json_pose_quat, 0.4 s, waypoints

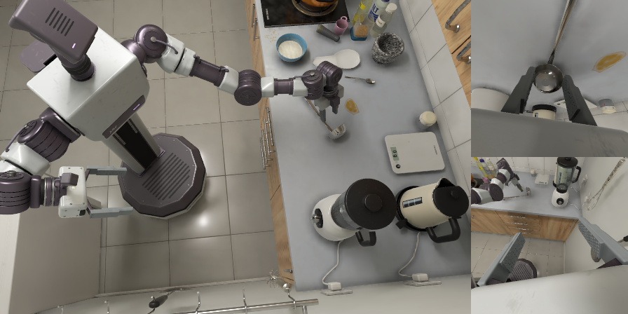R 375 -163 1356, 56 64 -53, 82 -50 26, 104. L 629 568 946, 37 -6 -93, 28 96 6, 50. Camera 684 -117 2120, -19 24 -95, 77 64 1
{"right": {"position": [0.375, -0.163, 1.356], "rotation": [0.128, -0.730, -0.481, -0.468], "gripper": 0.104}, "left": {"position": [0.629, 0.568, 0.946], "rotation": [0.192, 0.147, 0.970, 0.000], "gripper": 0.050}}

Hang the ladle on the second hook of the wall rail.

{"left": {"position": [0.625, 0.572, 0.930], "gripper": 0.045}}
